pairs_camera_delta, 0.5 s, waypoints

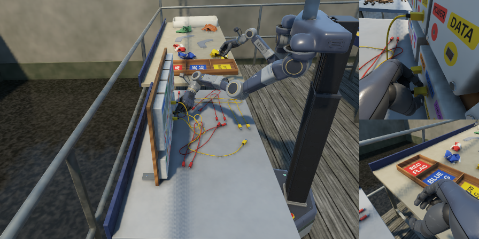R 303 -465 1801, -54 81 22, -43 -49 76, 26, tips 15 26 124, 21 67 126, 4 67 125, -12 68 122, -28 70 109. L -21 -49 1459, -63 69 35, -8 -51 86, 3, tips 9 -37 122, 17 -65 128, 7 -45 63, -10 -43 56, -22 -41 51. Base. Camera 809, -3 -85 -53

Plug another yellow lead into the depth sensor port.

R: position x=+1 y=+0 z=+0 rotation rx=+0.0 ry=+0.0 rz=+0.1 grip=-1 thumb thumb_x=+0 thumb_y=-1 thumb_z=+0 index index_x=+0 index_y=+0 index_z=+0 middle middle_x=+0 middle_y=+0 middle_z=+0 ring ring_x=+0 ring_y=+0 ring_z=+0 little little_x=+0 little_y=+0 little_z=+0 | L: position x=+23 y=+3 z=-3 rotation rx=-0.8 ry=+5.0 rz=+4.7 grip=+11 thumb thumb_x=+4 thumb_y=+10 thumb_z=+2 index index_x=-2 index_y=-3 index_z=-2 middle middle_x=+0 middle_y=+1 middle_z=+8 ring ring_x=+0 ring_y=+3 ring_z=+5 little little_x=+1 little_y=+2 little_z=+5
